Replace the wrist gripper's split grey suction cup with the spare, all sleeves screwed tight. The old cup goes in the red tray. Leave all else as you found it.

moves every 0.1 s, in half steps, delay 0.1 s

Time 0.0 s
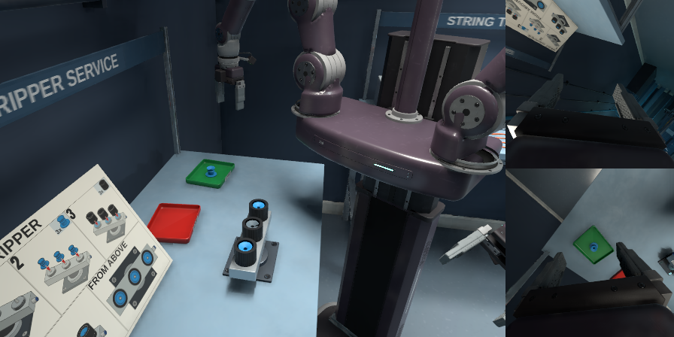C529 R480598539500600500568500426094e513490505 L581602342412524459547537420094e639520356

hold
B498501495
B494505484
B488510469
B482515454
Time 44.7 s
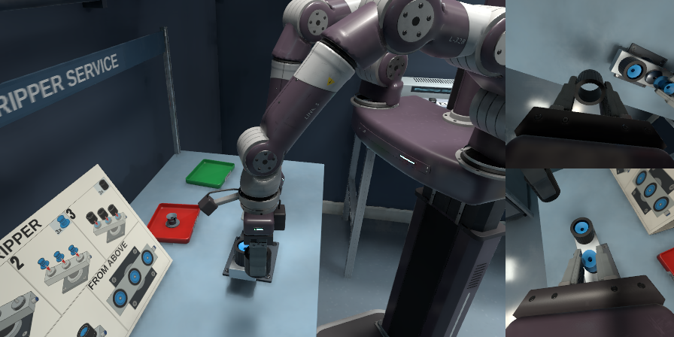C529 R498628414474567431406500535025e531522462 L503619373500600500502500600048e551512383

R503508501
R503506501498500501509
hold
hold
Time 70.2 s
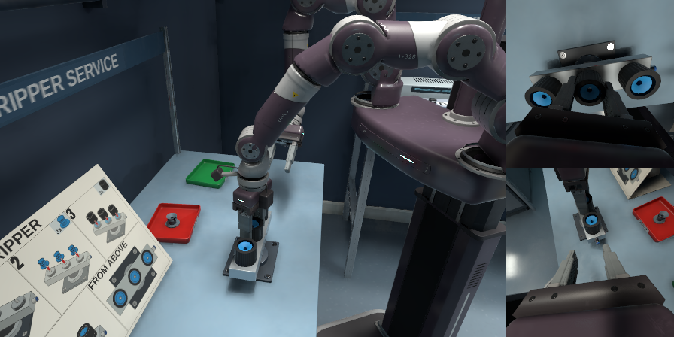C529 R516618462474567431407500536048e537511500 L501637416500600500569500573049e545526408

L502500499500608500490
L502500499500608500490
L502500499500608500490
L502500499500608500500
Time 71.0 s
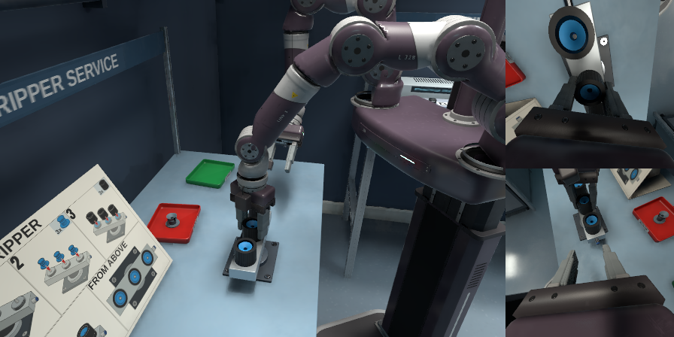C529 R516618462474567431407500536048e537511500 L501637416501600500566500425049e545527408

L502500499500608500500
L502500499501606502500
L502500499500604500500
L502500499500590500500
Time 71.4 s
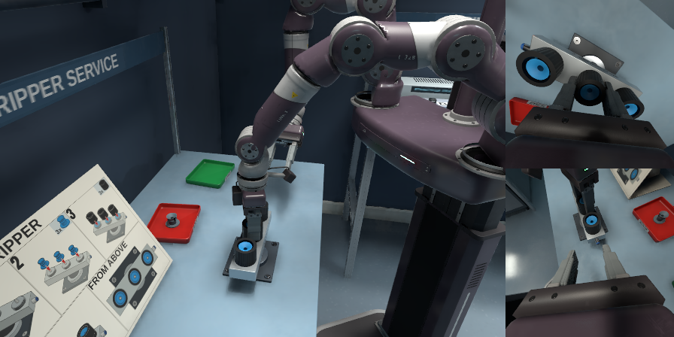C529 R516618462474567431407500536048e537511500 L501637416500600500492500400049e545527409

L502500499500576500500
L502500499500568500500
L504500498500566500500
L504500498500568500500
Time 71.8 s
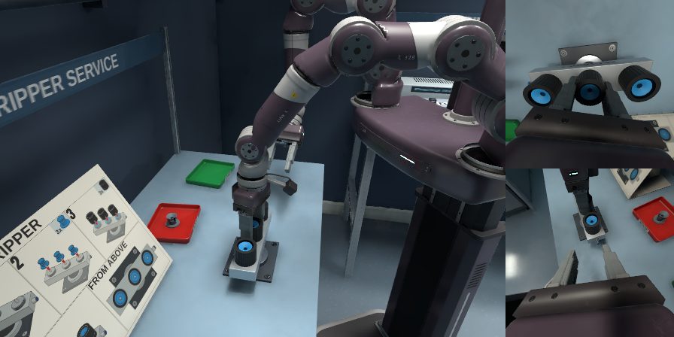C529 R516618462474567431407500536048e537511500 L501637416500600500443500418049e545527408

L502498499500482500460
L502498499500454500460
L502498499500484500460
hold
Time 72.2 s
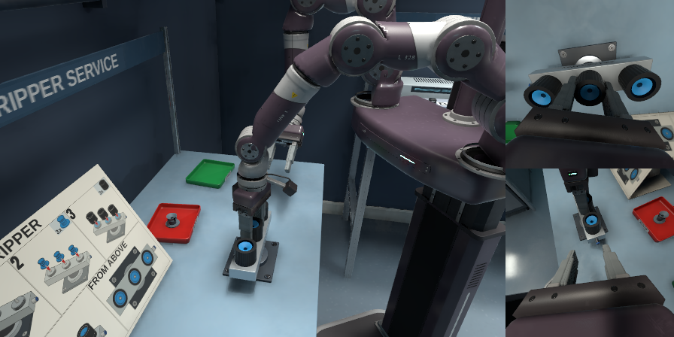C529 R516618462474567431407500536048e537511500 L501637416501600500450500413049e545527409

hold
L502498499500526500500
L502498499500550500500
L502498499500550500500
L502498499500536500500
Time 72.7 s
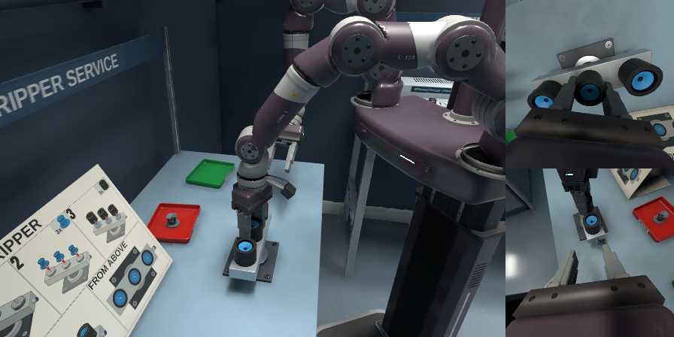C529 R516618462474567431407500536048e537511500 L501637416500600500432500427049e545527409

L502498499500522500500
hold
hold
L504498498501504502513
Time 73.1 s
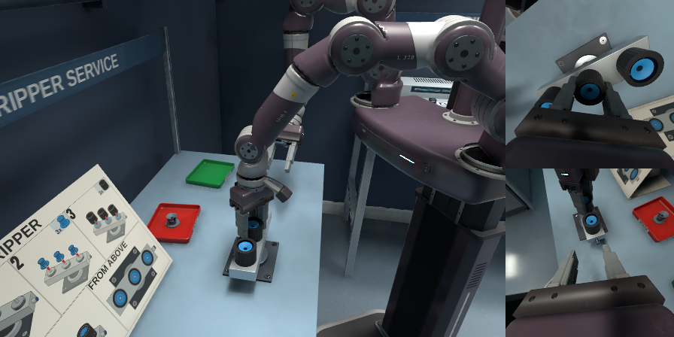C529 R516618462474567431407500536048e537511500 L500637417501600499424500435049e545527409

hold
L504498498500504500500
hold
L502496499
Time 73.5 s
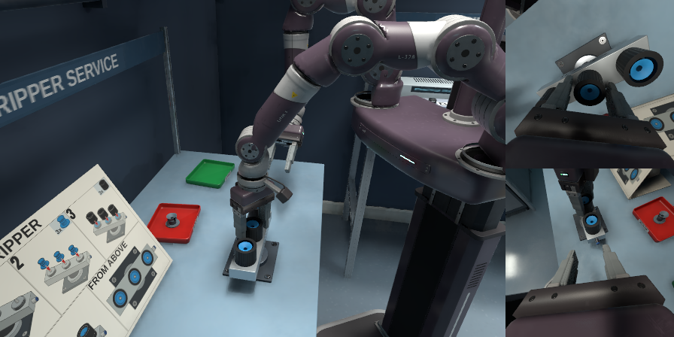C529 R516618461474567431407500536048e537511500 L500637416500600500423500436062e545526409

L502486499
L504474498
L504458498
L503446496501500502500
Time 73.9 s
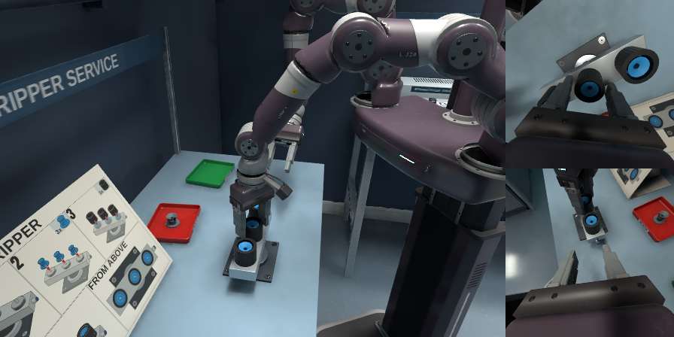C529 R516618462474567431407500536048e537511500 L501633416500600500423500437062e547522408

L505434484502496508500
L505426468501492515500
L510436454502488521500
L511452444502486526500
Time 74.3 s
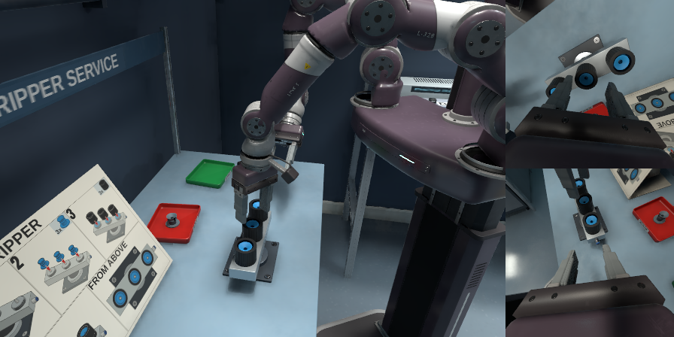C529 R516618462474567431407500536048e537511500 L501619412491600501425494434062e554509404

L511458440502486529500
L512460442501486527500
L510466454500488521500
L507476467500492516500
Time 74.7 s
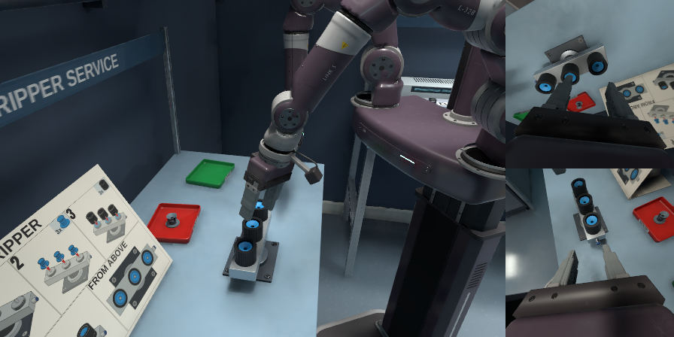C529 R516618461474567431407500536048e537511500 L503610400471596500436481426062e564499397

L504488482500496509500
hold
hold
hold
